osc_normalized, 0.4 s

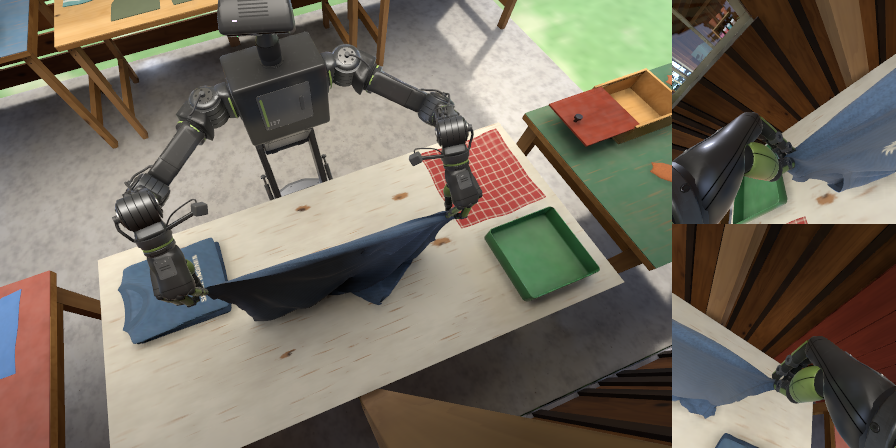R 593 -351 413, 9 0 -100, 100 -2 9, 0, tips 16 39 125, 24 49 125, 5 48 125, -10 41 63, -21 40 57. L 597 303 325, 9 0 -100, -100 0 -9, 0, tips 15 -36 125, 25 -49 125, 6 -51 125, -10 -43 56, -22 -42 51. Base. Camera 886 -105 1138, -42 12 -90, 36 93 -4

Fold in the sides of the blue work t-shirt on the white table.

[0.134, 0.021, 0.144, 0.004, -0.166, 0.000, 1.00, 0.021, 0.091, -0.078, -0.019, -0.051, -0.036, -0.010, -0.044, -0.039, 0.000, 0.000, -0.027, 0.000, 0.005, -0.014, 0.136, 0.011, 0.146, -0.006, -0.136, -0.003, 1.00, 0.000, 0.000, 0.000, 0.000, 0.000, 0.000, 0.000, 0.000, 0.000, 0.000, 0.000, 0.000, 0.000, 0.000, 0.000, 0.000, 0.000, 0.000]
